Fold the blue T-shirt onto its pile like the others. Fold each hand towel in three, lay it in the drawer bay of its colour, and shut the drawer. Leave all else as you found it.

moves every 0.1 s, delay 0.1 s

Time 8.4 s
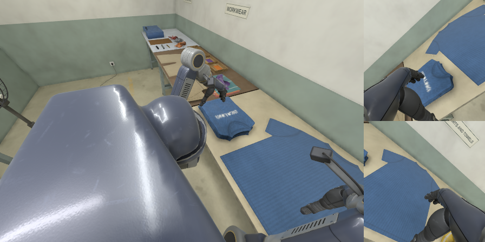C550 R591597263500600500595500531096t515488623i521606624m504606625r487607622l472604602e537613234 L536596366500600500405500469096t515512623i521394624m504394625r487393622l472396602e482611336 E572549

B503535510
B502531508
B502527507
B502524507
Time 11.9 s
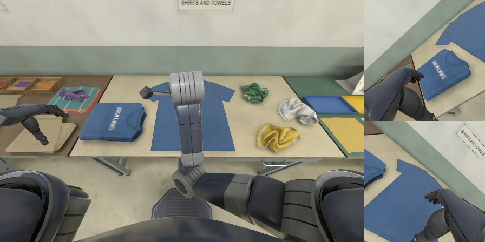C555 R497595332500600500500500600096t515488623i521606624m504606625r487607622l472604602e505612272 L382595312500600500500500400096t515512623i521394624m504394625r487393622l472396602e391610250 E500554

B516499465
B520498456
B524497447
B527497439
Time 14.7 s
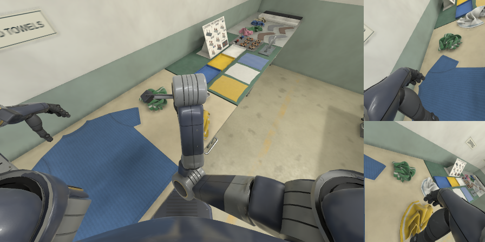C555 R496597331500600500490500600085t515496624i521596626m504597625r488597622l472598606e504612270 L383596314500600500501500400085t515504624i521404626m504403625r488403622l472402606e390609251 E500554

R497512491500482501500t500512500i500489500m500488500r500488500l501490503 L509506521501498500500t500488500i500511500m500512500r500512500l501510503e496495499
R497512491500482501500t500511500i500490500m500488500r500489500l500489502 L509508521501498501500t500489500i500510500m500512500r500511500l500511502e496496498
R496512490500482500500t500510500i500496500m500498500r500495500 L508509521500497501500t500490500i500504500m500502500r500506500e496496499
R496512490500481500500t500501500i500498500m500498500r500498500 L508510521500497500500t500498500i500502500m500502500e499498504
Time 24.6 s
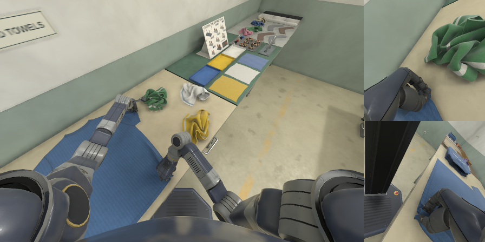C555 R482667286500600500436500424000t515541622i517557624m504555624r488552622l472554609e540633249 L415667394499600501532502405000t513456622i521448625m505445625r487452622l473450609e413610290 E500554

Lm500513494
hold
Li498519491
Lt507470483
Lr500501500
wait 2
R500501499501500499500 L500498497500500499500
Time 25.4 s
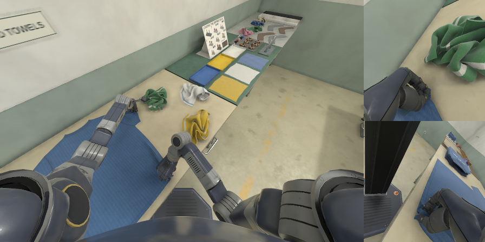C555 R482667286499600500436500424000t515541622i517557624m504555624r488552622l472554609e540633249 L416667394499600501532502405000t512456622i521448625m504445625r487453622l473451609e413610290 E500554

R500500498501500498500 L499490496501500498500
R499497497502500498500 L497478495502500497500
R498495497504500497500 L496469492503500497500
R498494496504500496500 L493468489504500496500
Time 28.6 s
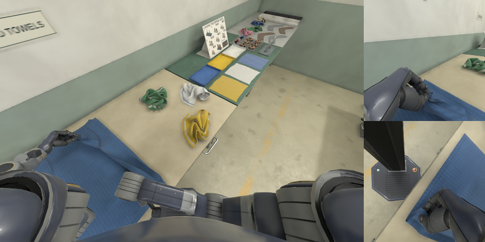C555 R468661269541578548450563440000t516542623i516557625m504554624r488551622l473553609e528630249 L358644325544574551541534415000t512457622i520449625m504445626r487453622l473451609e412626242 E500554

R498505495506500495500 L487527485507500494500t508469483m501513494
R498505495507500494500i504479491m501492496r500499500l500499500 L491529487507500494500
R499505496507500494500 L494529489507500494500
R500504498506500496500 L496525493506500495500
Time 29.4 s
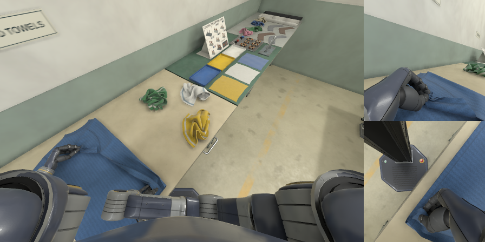C555 R467664267550564558459577451000t516542623i516557625m503554624r488550622l473552609e523628249 L352662318553558562546542422000t512457622i521449625m503446626r487453622l473451609e403621246 E500554

R501500499
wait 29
L501498500
L503491502500500501500e504502494
L507484506498500502500
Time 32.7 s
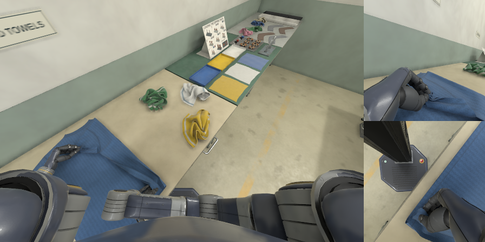C555 R467665267550564558459577451000t516542623i516557625m504554624r488550622l473552609e523628249 L352662319553558562546541421000t512457622i521449625m503446626r487453622l473451609e403620246 E500554

L511476511497500503500
L514470515496500504500
L516469517495499505500
L517471519496499505500
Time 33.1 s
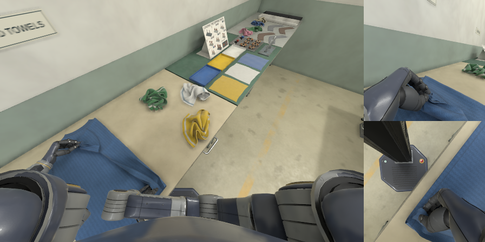C555 R467664267550564558459577451000t516542623i516557625m504554624r488550622l473552609e523628249 L356653323550563559544540419000t512457622i521449625m503446626r487453622l473451609e409624243 E500554

L518473521496500504500i498519490
L519475523495501504500
L520476523495500505500
L521476523495500505500
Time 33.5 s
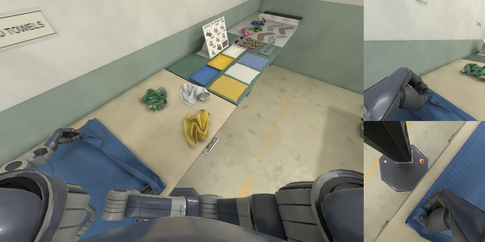C555 R467664267550564558459577451000t516542623i516557625m504554624r488550622l473552609e523628249 L363642333545571554542536417000t513456622i521449625m503446626r487453622l473451609e413626243 E500554

L522477524495500505500
L523479525495500505500e494497504
L523485525495500505500e492496505
L523491526495500505500
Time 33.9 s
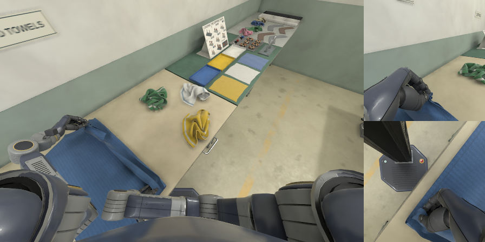C555 R467664267550564558459577451000t516542623i516557625m504554624r488550622l473552609e523628249 L373632344540579547539532414000t513456622i522449625m503446626r487453622l473451609e413626245 E500554

L524497528496500504500
L524501526497500503500
L518506517498500502500
L507507506
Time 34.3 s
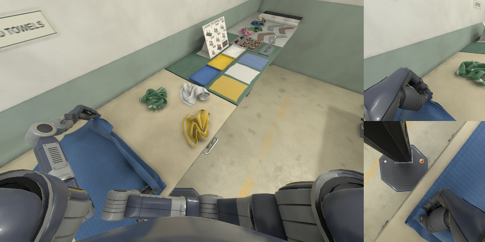C555 R467664267550564558459577451000t516542623i516557625m504554624r488550622l473552609e523628249 L383631356535584541537528411000t513456622i522449625m503446626r487453622l473451609e411625250 E500554

L493507490503499498500
L481506477505499496500
L476506471506500495500
L478508470506501495500
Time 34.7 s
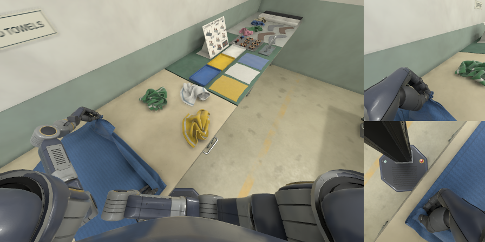C555 R467664267550564558459576451000t516542623i516557625m504554624r488550622l473552609e523628249 L380634353536582544539530413000t513456622i522449625m503446626r487453622l473451609e413626248 E500554

L479513471506500495500
L480517473507500495500
L481520475507500495500
L482522476506500495500
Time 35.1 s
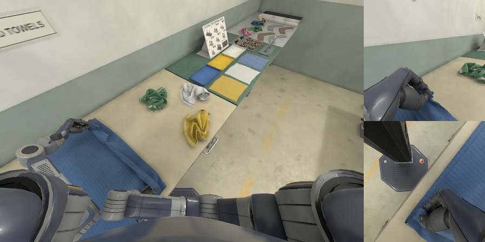C555 R467664267550564558459576451000t516542623i516557625m504554624r488550622l473552609e523628249 L370640341543574552541536416000t513456622i522449625m503446626r487453622l473451609e416628245 E500554

L483524477505500495500
L482525478505500495500e488494497
L483526479506500495500
L484527481505500495500
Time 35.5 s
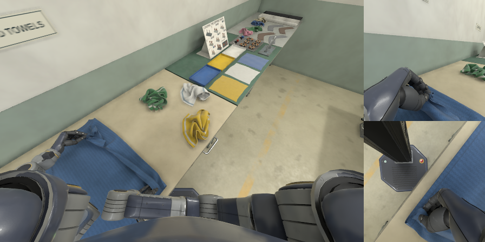C555 R467665267550564558459576451000t516542623i516557625m504554624r488550622l473552609e523628249 L362651331548565558544540419000t513456622i522449625m503446626r487453622l473451609e414627244 E500554

L488522485504500496500
L493515489503500498500
L497508493
L499501497500500500500
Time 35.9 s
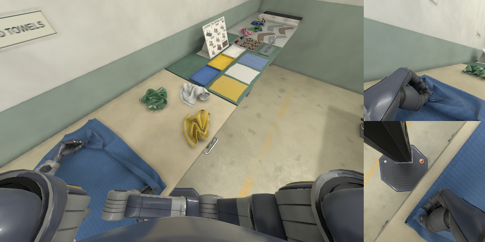C555 R467665267550564558459577451000t516542623i516557625m504554624r488550622l473552609e523628249 L357661325552558563546542422000t513456622i522449625m503446626r487453622l473451609e408623245 E500554

L501499499
hold
hold
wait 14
L501499499501500500500
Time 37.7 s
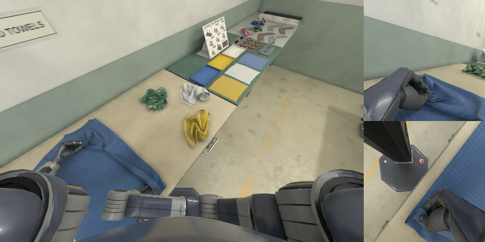C555 R467665267550564558459577451000t516542623i516557625m504554624r488550622l473552609e523628249 L356661324552558562546542422000t513456622i522449625m503446626r487453622l473451609e407623245 E500554

hold
hold
hold
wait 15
R500499498 L502500494
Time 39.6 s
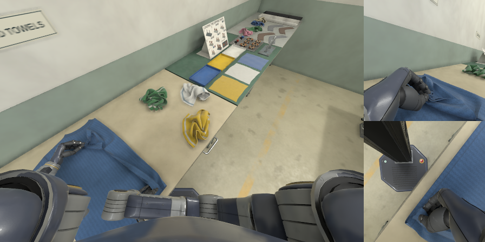C555 R467665267550564558459577451000t516542623i516557625m504554624r488550622l473552609e523628249 L356661324552558563546543422000t513456622i522449625m503446626r487453622l473451609e407623245 E500554

R499498497 L504501488
R498497495 L504502485
R498497495 L503501487
R499498497 L502500492
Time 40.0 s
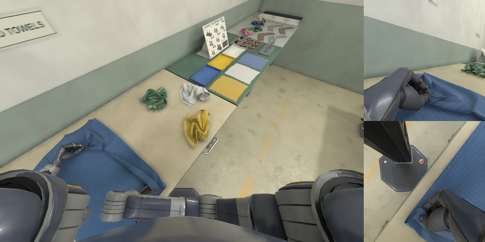C555 R466664266550564558459577451000t516542623i516557625m504554624r488550622l473552609e522628249 L357662320552558563546543422000t513456622i522449625m503446626r487453622l473451609e409624244 E500554

hold
L501499499
hold
hold
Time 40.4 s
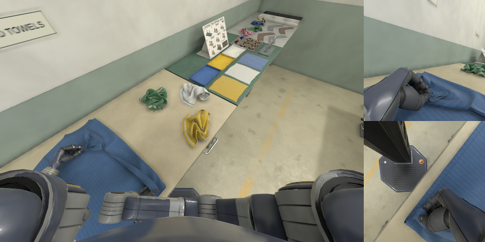C555 R466664266550564558459577451000t516542623i516557625m504554624r488550622l473552609e522628249 L357662318552558563546543422000t513456622i522449625m503446626r487453622l473451609e409624243 E500554

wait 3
Rt503523489i503484494m501497498r500504500l499504501 Lt505480490i498510495m501506496r500494501l498495501
Rt500502498i504498499m500507501r500511500l499509501 Lt503503499i499492500m501492499r499484501l497485502
Rt499485501i503510500m500515501r500514500l499516500 Lt503522502i500480501m501481499r500476500l499478501
Rt498481501i503513500m500515501r500515500l500512499 Lt503527502i500483500m501483499r500477500l502479499
Rt499482502i502513501l501507499 Lt501522502i500483500m500487500r501487499
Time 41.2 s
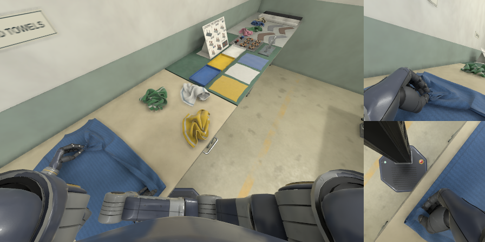C555 R466664266550564558459577451007t516539623i520559625m504561625r488560622l472562610e522628249 L357662318552558563546543422008t514462622i521440625m504437625r487438623l470436611e409624243 E500554

Rt500493501i501505501m500510502l501506500 Lt500509501i500492500l501493499
Ri500501500m500510502r500502500 Lt500502500m500498500
Rt500501500m500510502l500503500 Lt500499500
Rm500511502
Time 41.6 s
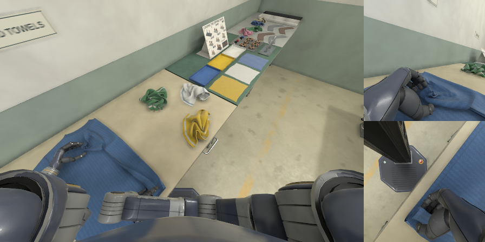C555 R465663266550565558458576451030t515523625i521570625m504566624r488570622l473572609e522628249 L357662318552558563546543422043t515482624i521425625m504425625r488425622l472422610e409624243 E500554

hold
Rm500512503
hold
Rm500512503
Rm500512502
Rm500513502
hold
R501502498
R498500494m499513503 L497496494
R494497489m499513503 L492491488
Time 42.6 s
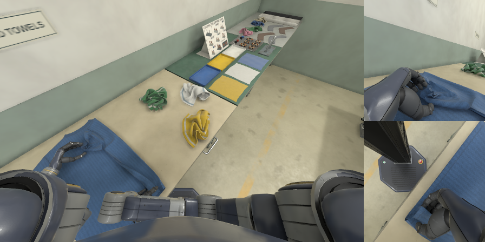C555 R465663266550565558458576451031t515523625i521570625m504569625r488570622l472573609e522628249 L357662318552558563546543422042t515482624i521425626m504425625r488425622l472422610e409624243 E500554

R490492484 L486486482
R487487482 L482482478499500500500
R491485488497499503500m500503500 L483480478495500503500
R498483496493499506500m500493498 L487478480492501507500
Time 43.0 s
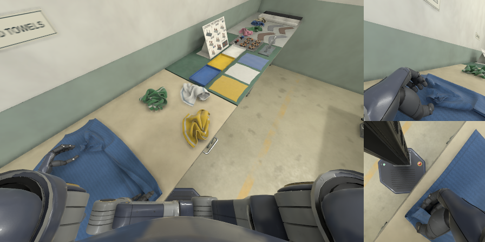C555 R461659260550564558458576451037t515523625i521570625m503580628r488570622l472573609e517626248 L351657311552558563547542422042t515482624i521425626m504425625r488425622l472422610e406622241 E500554

R501483501491500508500m501490498 L491478481490501509500e501500496
R501483503491501508500m501491498 L493478482488500510500e503502502
R500484504491500508500 L495480483488500510500e503502502
R498484503490500508500 L497481482488500510500e502501501
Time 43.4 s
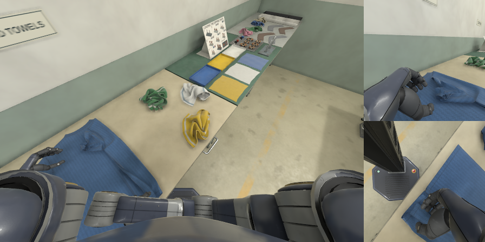C555 R460652259542576549451565442033t515523625i521570625m504572626r488570622l472573609e518626248 L346649303544573552541535416042t515482624i521425626m504425625r488425622l472422610e406622239 E500554

R498484504490500507500e498499499 L499481483488501510500e502501502
R498485505491500507500 L501480485489501509500e501501503
R499488504493500507500 L503483489491500507500e501501503
R499491503495500505500 L503488492493500506500e501501503
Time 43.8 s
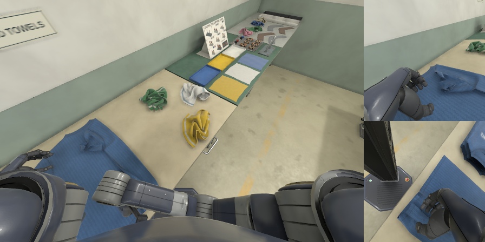C555 R458646261532587537444549433032t515523625i521570625m504570625r488570622l472573609e518626249 L344641295532587538536526410042t515482624i521425626m504425625r488425622l472422610e407623239 E500554

R500495501497500502500 L503494496
hold
L501499499
hold
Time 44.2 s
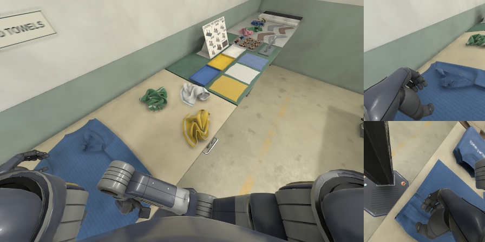C555 R457643262528590532442543431032t515523625i521570625m504570625r488570622l472573609e518626249 L345638293527591532535522409042t515482624i521425626m504425625r488425622l472422610e408623240 E500554

L501499499
hold
R502500499500500501500t500505500i500493500m500495500r500494500l500495500 L502499504499501501500t500492500i500508500m500507500r500508500l500506500
R503500500498500502500i500490500 L503499512498504503500t500488500i500512500m500511500r500512500l500511500e497499510
R504501501496500504500t500505500i500495500m500495500r500494500l500495500 L505500523497507504500t500488500i500513500m500511500r500512500l500511500e496498515
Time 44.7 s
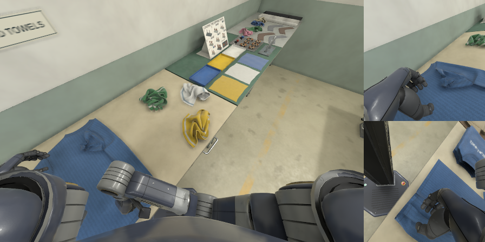C555 R458644262528590533442543431029t515524625i521569625m504569625r488569622l472571609e518626249 L345638294527591532534521409038t515480624i521427626m504426625r488427622l472424610e408623240 E500554

R505502502495500505500t500505500i500496500m500495500r500495500l500495500 L508501534495509506500t500496500i500506500m500504500r500506500l501505500
R506503502494500505500t500504500 L509502538494511507500t500497500i500504500m500504500r500503500l501505500
R506503503493500506500t500503499m500499500l500497500 L508504538494512508500t500498499i500503499m500501500
R506505503493500506500t501512496i500493498m500497499 L507506536494512508500t501487496i500508497m500504499
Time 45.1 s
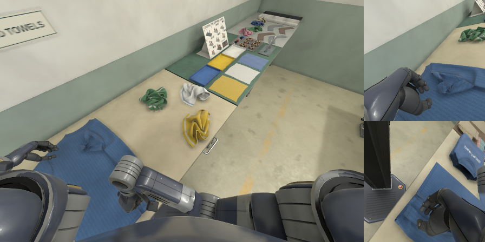C555 R459645262521594526439533428016t515531625i521561625m504562625r488561622l472564609e522628249 L347639307523595521520517403017t515470625i521438626m504436625r488438622l473434610e405622247 E500554

R506507502493500506500t500503500i500498500m500499500 L508506534495511508500t500498499i500501499m500501500
R506508502493500506500t500507498i500496499m500498499 L509506531495511507500t501491498i500504499m500502499
R506509503493501506500t499495502i500504501m500500501 L509508529494511507500t501486495i500507498m500504499
R506510503493500506500 L508509528494512508500t502483493i500509497m500504498
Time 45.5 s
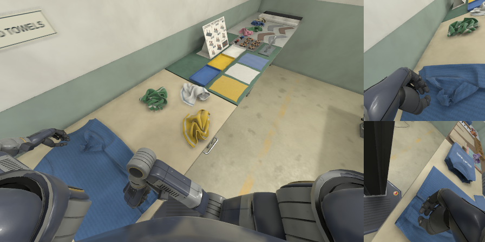C555 R461648263513598515437519425006t516538623i521557625m504560625r488561622l472563609e528630249 L350643322515598509501509400006t516462622i521443624m504439625r488439622l473437610e401618253 E500554

R506511503493500506500 L507511527495512508500t499510503i500494502m500499501
R505512503494500506500 L506512525495511508500
R505512502494500506500 L507513523494511508500
R505515502494500505500 L507518521496510506500
